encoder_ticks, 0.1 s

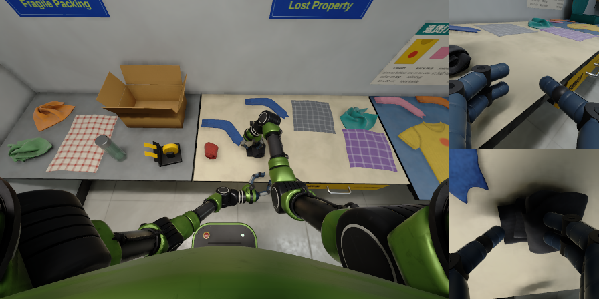R joints -3 18 72 33 -90 89, 571 -152 850, 1 -12 -99, 8 -99 12, 42, tips 0 -30 146, 12 29 147, -12 29 147. L joints -46 0 56 117 -51 -40, 384 -208 849, 65 -75 -9, -75 -66 0, 32, tips 0 25 145, 12 -24 146, -12 -24 147. Torso joints 725. Base. Head 0 62. Camera 98 -1 1712, 47 0 -88, 0 -100 0
2014,2251,2863,2426,1021,3055,42,0,-30,146,12,29,147,-12,29,147,1529,2049,2681,3383,1473,1597,32,0,25,145,12,-24,146,-12,-24,147,725,0,0,2048,2048,2754

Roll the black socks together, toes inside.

2062,2261,2829,2549,1000,3006,42,0,-30,146,12,29,147,-12,28,147,1529,2049,2681,3383,1473,1597,32,0,26,145,12,-24,147,-12,-24,146,725,0,0,2048,2050,2754
